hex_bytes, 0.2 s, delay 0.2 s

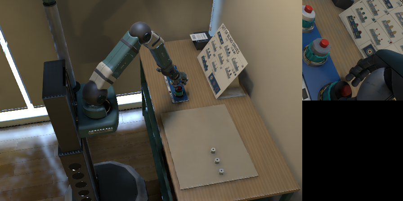R 155 1349 1410, 0 100 0, 77 0 64, 33, tips 15 23 124, 24 70 125, 6 71 125. Base. Camera 1434, -1 72 69, 100 1 0

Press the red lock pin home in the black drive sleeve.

8087F073D800800800A92800800800800800800800800800800800800
